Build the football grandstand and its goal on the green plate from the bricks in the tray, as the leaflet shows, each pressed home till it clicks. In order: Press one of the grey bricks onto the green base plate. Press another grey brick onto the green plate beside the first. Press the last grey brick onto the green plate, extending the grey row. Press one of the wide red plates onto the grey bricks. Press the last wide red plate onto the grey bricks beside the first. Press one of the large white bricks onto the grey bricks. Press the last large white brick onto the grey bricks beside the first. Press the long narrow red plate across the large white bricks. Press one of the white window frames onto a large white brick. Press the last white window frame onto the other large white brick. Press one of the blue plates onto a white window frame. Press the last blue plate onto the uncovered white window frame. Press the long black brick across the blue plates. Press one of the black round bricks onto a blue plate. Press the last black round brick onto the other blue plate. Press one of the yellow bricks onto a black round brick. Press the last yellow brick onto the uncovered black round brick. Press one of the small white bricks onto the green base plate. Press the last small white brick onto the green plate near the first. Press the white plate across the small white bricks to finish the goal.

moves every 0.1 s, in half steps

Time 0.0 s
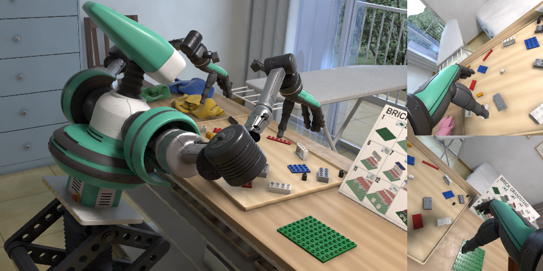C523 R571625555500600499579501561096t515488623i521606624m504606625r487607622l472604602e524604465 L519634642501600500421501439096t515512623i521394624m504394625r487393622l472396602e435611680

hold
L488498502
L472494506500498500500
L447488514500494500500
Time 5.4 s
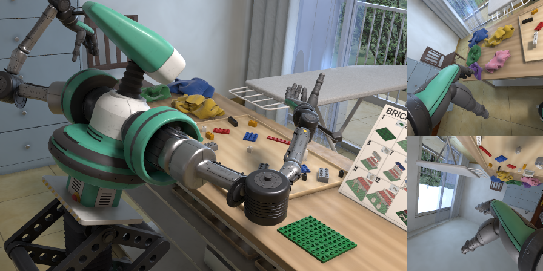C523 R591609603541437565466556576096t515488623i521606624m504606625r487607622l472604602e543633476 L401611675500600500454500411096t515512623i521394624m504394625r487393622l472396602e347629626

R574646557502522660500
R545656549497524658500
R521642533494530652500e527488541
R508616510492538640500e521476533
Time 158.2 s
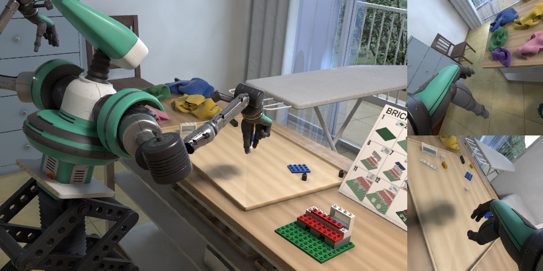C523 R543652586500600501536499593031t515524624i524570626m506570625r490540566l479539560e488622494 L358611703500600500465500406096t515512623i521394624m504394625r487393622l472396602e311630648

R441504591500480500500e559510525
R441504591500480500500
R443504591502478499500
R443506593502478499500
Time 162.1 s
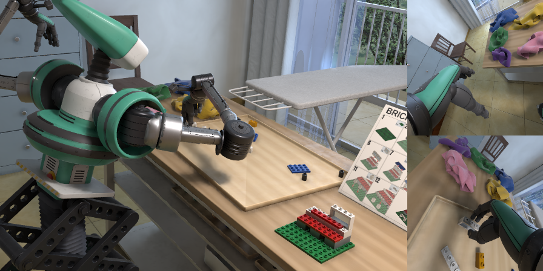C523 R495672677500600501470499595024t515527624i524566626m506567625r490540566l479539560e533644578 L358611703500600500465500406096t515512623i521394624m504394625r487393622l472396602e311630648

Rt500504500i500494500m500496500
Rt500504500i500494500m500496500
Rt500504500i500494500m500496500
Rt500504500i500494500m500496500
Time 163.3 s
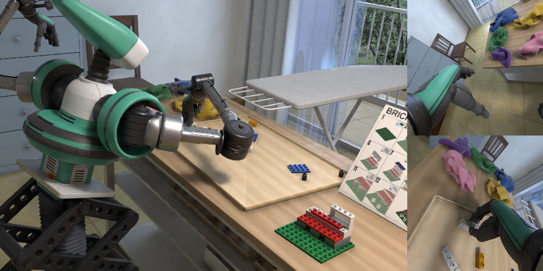C523 R495672677500600501470499595011t514533624i524558625m507560625r490540562l480539556e533644578 L358611703500600500465500406096t515512623i521394624m504394625r487393622l472396602e311630648

R500494500t502515495r500500497l500500498
R500486500r500500497l500500498
R499480498
R499476498m499494498r500501497l500501498
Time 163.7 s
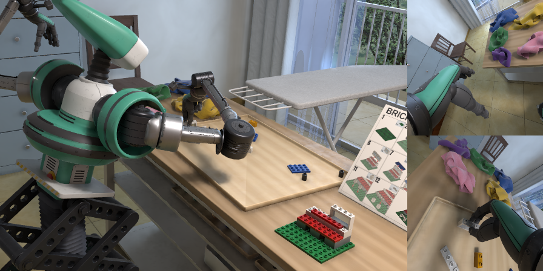C523 R495670677500600501470499596011t514533624i524558625m507560624r491540559l479539554e533643578 L358611703500600500465500406096t515512623i521394624m504394625r487393622l472396602e311630648

R499472498
R500472500
R500478500r499501499l500501499
R500488500
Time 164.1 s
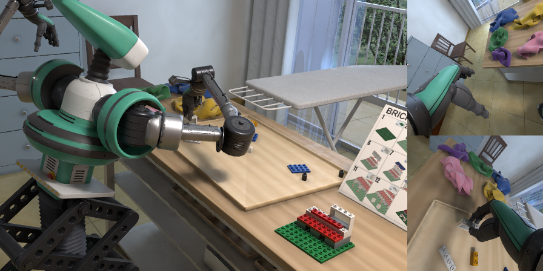C523 R495665677500600501470499595011t514533624i523558625m506560625r490541557l479540552e533641579 L358611703500600500465500406096t515512623i521394624m504394625r487393622l472396602e311630648

hold
R500498500r500502499l500501499
hold
hold
R506488489498504501500
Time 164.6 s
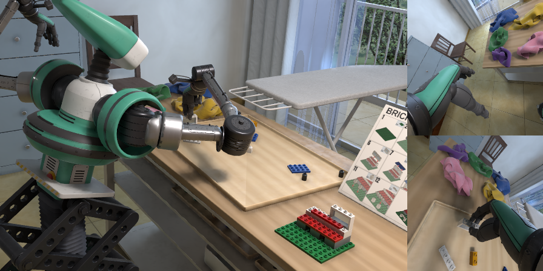C523 R495664677500600500471500596011t514533624i523558625m506560625r490543556l478542551e533641579 L358611703500600500465500406096t515512623i521394624m504394625r487393622l472396602e311630648

R517476472498508501500
R532468449500514500500e511480446
R545470429500518500500e513480422
R554472413500522500500
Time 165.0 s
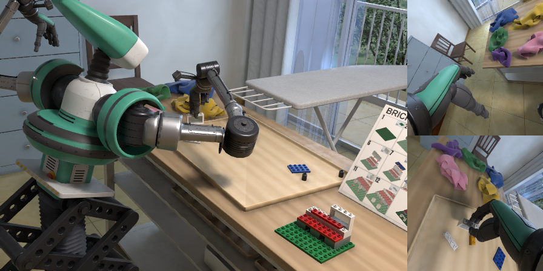C523 R503658665500600500481499598011t514533624i523558625m506560625r490543556l478542551e535638569 L358611703500600500465500406096t515512623i521394624m504394625r487393622l472396602e311630648

R558478407500522500500
R560480404500524500500
R560482404498524501500
R560482404498524501500
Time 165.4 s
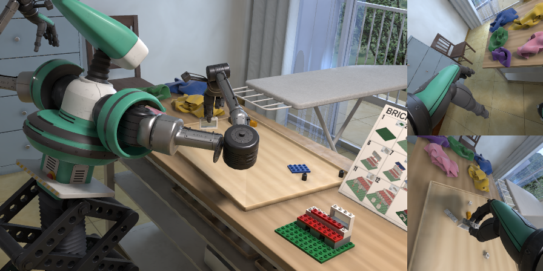C523 R515654645500600501498499600011t514533624i523558625m506560625r490543556l478542551e534636546 L358611703500600500465500406096t515512623i521394624m504394625r487393622l472396602e311630648

R560484404498524501500
R561484403498524501500t503515496i498489497
R561484403498524501500
R561486403498524501500
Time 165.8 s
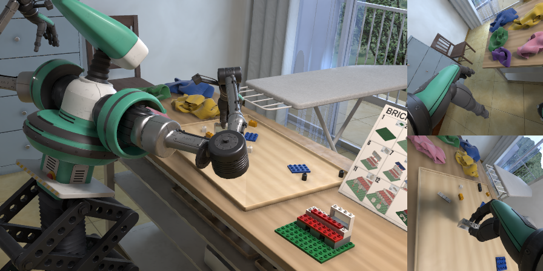C523 R528651625500600501516499599011t515532625i523557626m506559625r490543556l478542551e524631524 L358611703500600500465500406096t515512623i521394624m504394625r487393622l472396602e311630648

R561488403498526501500
R561488403498526501500
R561488403500524500500e429480433
R561488403500524500500
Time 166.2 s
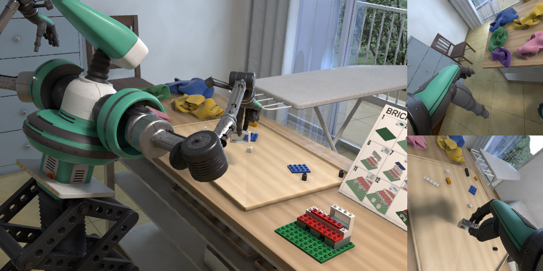C523 R541648605500600501534499594011t515532625i523557626m506559625r490543556l478542551e509625506 L358611703500600500465500406096t515512623i521394624m504394625r487393622l472396602e311630648

R562490405500524500500
R562492405498524501500
R561492403500524500500
R561492403500526500500
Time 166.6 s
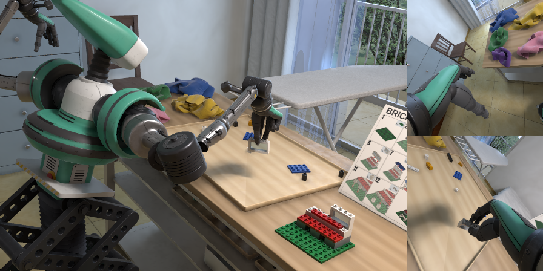C523 R553647585500600502550499587011t515532625i523557626m506559625r490543556l478542551e496623498 L358611703500600500465500406096t515512623i521394624m504394625r487393622l472396602e311630648

R560490404499526498500
R561492403497524499500
R561494403500524500500e477502492
R562496405500526500500e484504493
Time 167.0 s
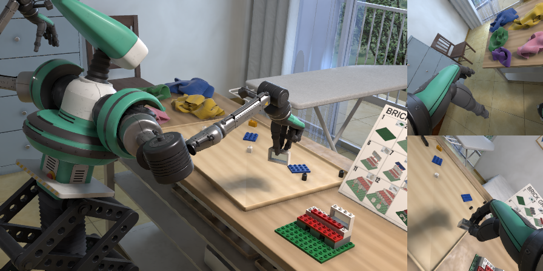C523 R566645564500600502565498576011t515532625i523557626m506559625r490543556l478542551e489622495 L358611703500600500465500406096t515512623i521394624m504394625r487393622l472396602e311630648

R562496405500526500500t503516495i498489496m500496499
R561498403500524500500
R561502403499524498500
R558504407499524498500
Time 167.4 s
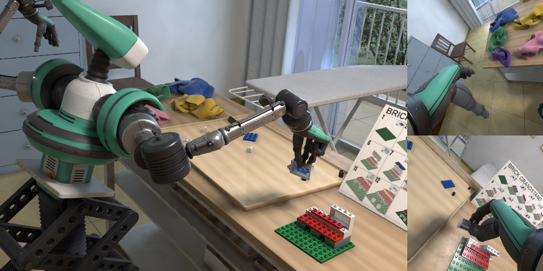C523 R579645544500600502577498563011t515532625i523557626m506560625r490543556l478542551e488621494 L358611703500600500465500406096t515512623i521394624m504394625r487393622l472396602e311630648

R555506415500524500500
R547508428498520501500
R536512443497514499500
R523514465499508498500
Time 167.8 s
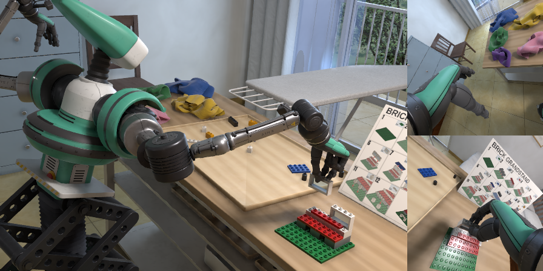C523 R588647529500600502585499553011t515532625i523557626m506560625r490543556l478542551e490621495 L358611703500600500465500406096t515512623i521394624m504394625r487393622l472396602e311630648

R512514482499506498500
R506508493
hold
R500500500
hold
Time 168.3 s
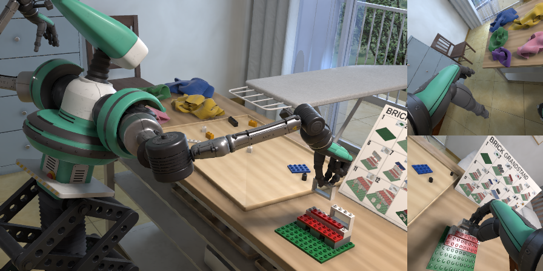C523 R589649528501600502586499551011t515532625i523557626m506560625r490543556l478542551e490621495 L358611703500600500465500406096t515512623i521394624m504394625r487393622l472396602e311630648

hold
R503502501504500500500
R503508503506500500500
R503520503
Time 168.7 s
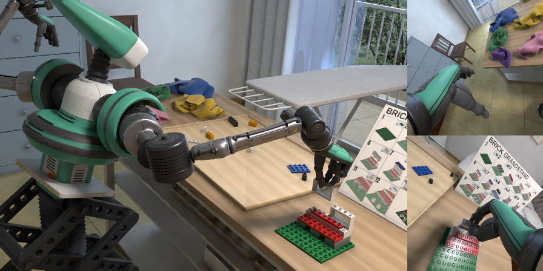C523 R590650528501600504586497551011t515532625i523557626m506560625r490543556l478542551e490622495 L358611703500600500465500406096t515512623i521394624m504394625r487393622l472396602e311630648

R503530501502500499500
R500532500
R498530501
R500524500
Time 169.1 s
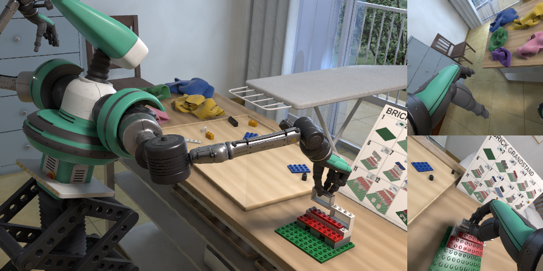C523 R590657529501600505586497551011t515532625i523557626m506560625r490543556l478542551e489622494 L358611703500600500465500406096t515512623i521394624m504394625r487393622l472396602e311630648

R499520498
R501516497
R503514497
R503510497
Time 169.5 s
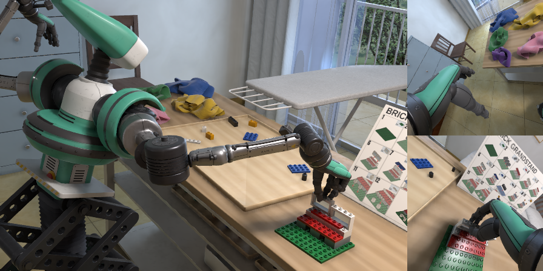C523 R590661528501600505586497551011t515532625i523557626m506560625r490543556l478542551e488623494 L358611703500600500465500406096t515512623i521394624m504394625r487393622l472396602e311630648

R502508499
R500506500
R498506501
hold
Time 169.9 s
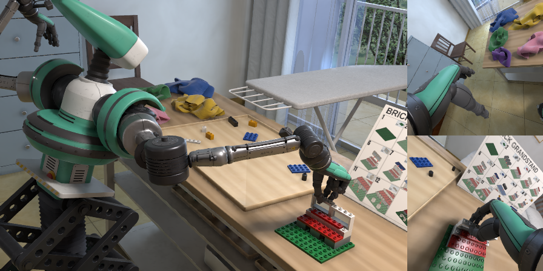C523 R590661528501600505586496551011t514533624i523557626m506560625r490543556l478542551e488623494 L358611703500600500465500406096t515512623i521394624m504394625r487393622l472396602e311630648

Rt504515495i498489495
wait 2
R500500500
R500498500
R499498498500502500500
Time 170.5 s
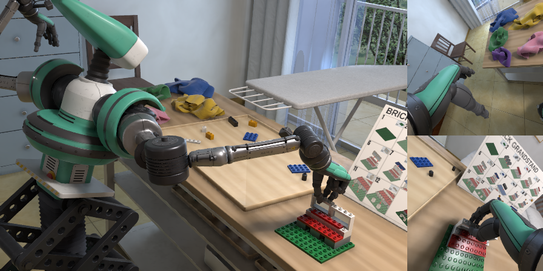C523 R590662528501600505586497551011t515532624i524557626m506560625r490543556l478542551e488623494 L358611703500600500465500406096t515512623i521394624m504394625r487393622l472396602e311630648

R500498496
R499498498500502500500
R500500500
R500502500
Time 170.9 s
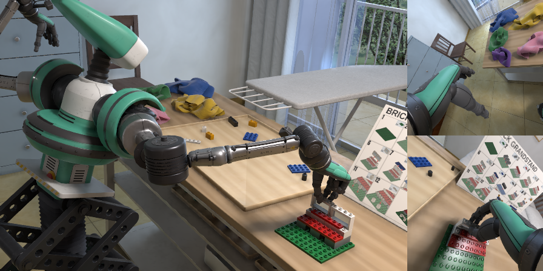C523 R590661528501600505586497550011t515532624i524557626m506560625r490543556l478542551e488623494 L358611703500600500465500406096t515512623i521394624m504394625r487393622l472396602e311630648

R500504500
hold
hold
R500506500t504518494i498488495m499494497
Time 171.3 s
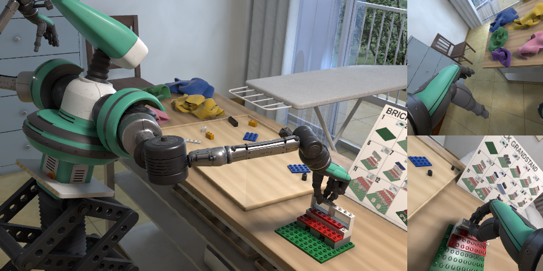C523 R590662528501600505586497550011t515532624i524557625m506560625r490543556l478542551e488623494 L358611703500600500465500406096t515512623i521394624m504394625r487393622l472396602e311630648

R500510500t504524491i497485494m499490495
R500512500t504525490i497484493
R502516499t505526490
R502520499
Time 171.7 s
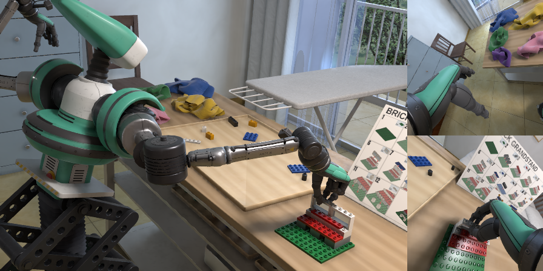C523 R590663528502600505586496550010t515533624i525556625m506559624r490543556l478542551e488623494 L358611703500600500465500406096t515512623i521394624m504394625r487393622l472396602e311630648

R502520499
hold
hold
R500510500
R500502500
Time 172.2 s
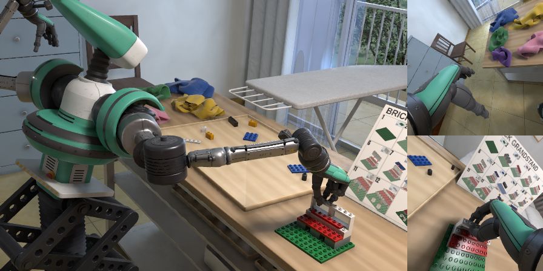C523 R590663528502600505586496550010t515533624i525556625m506559624r490543556l478542551e488623494 L358611703500600500465500406096t515512623i521394624m504394625r487393622l472396602e311630648

hold
hold
hold
R500500500
hold
hold
hold
R500500500
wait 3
Rt504518494i497489496m500494498
R500502500t501505499i499497499m500498500
Rt500499500i500501500m500501500
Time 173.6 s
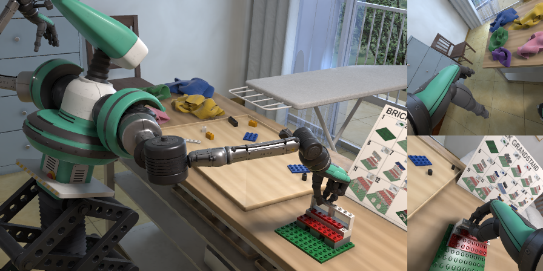C523 R590663528501600505586497550011t515532624i525557626m506560625r490543556l478542551e488623494 L358611703500600500465500406096t515512623i521394624m504394625r487393622l472396602e311630648

R500504500t500499500i500501500
Rt500498500i500502500m500502500
Rt500498500i500502500m500502500
Rt500495500i500508500m500506500r500499502l500499501
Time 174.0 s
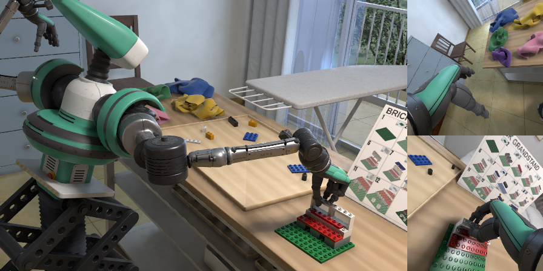C523 R590663528501600505586497550016t515529625i525559626m506562625r490543556l478542551e488623494 L358611703500600500465500406096t515512623i521394624m504394625r487393622l472396602e311630648

Rt500496500i499507500m500505500r500498504l500499503
Rt500499500m500503500r500497505l501498506
Rr500499506
Rl500500502
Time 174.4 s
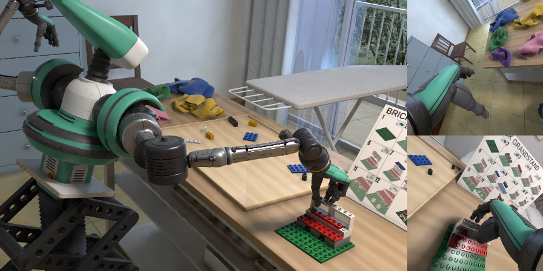C523 R590663528501600505586497550025t515527625i524566626m506566625r490540561l479539556e488623494 L358611703500600500465500406096t515512623i521394624m504394625r487393622l472396602e311630648

R500498500r500501503l500500502
R500496500r500500502
R500494500r500500502l501499503
R500490500l500500502
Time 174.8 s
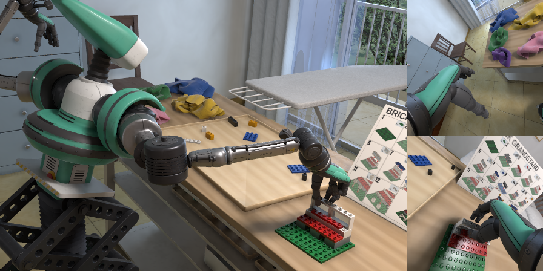C523 R590663528501600505586497550024t515527625i524566626m506566625r490541565l479539558e488623494 L358611703500600500465500406096t515512623i521394624m504394625r487393622l472396602e311630648

R500482500r500499501l500500501
R500474500
R499472498
R499478498
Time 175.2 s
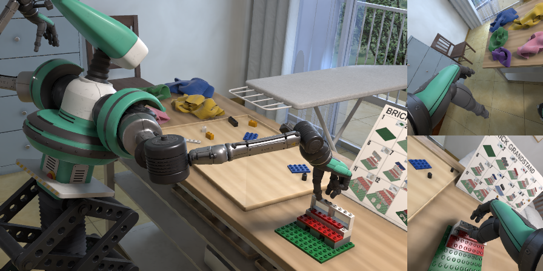C523 R590658528501600505586497550024t515527625i524566626m506566625r490540566l478539559e488622494 L358611703500600500465500406096t515512623i521394624m504394625r487393622l472396602e311630648

R500488500
hold
hold
hold
Rt500499500i499503500m500499500
